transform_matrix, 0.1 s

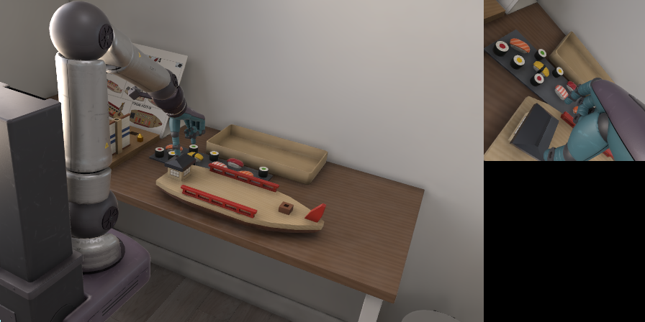R 482 45 138, 1 -14 -99, 100 8 0, 50, tips 15 3 125, 15 93 126, 6 44 74, -10 40 66, -21 40 60. Base. Camera -534 -589 721, 81 37 -46, 46 -88 10
matrix: -0.074 0.997 0.013 0.482 0.987 0.075 -0.144 0.045 -0.144 0.002 -0.990 0.138; gripper: 0.050; thumb: 0.015 0.003 0.125; index: 0.015 0.093 0.126; middle: 0.006 0.044 0.074; ring: -0.010 0.040 0.066; little: -0.021 0.040 0.060
base: 0.000 0.000 0.000

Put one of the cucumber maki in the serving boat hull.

matrix: -0.237 0.971 0.033 0.521 0.963 0.239 -0.121 0.014 -0.126 0.003 -0.992 0.131; gripper: 0.038; thumb: 0.015 0.012 0.125; index: 0.015 0.082 0.126; ring: -0.010 0.040 0.065; little: -0.021 0.040 0.059
